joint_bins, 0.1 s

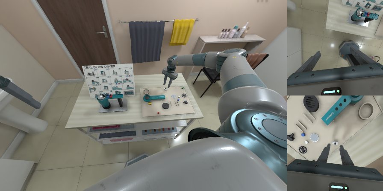R joints 79 56 -106 76 -90 64 -89, 628 -498 913, 0 0 -100, 94 35 0, 40. L joints -26 130 33 123 121 -71 49, 463 328 1275, 0 0 -100, 0 -100 0, 128. Torso joints 862. Base. Head -24 52. Camera 124 -31 1580, 56 -25 -79, -40 -91 0

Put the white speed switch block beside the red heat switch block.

128 128 128 128 128 128 129 81 128 128 128 128 128 128 128 255 128 128 128 128 128 128
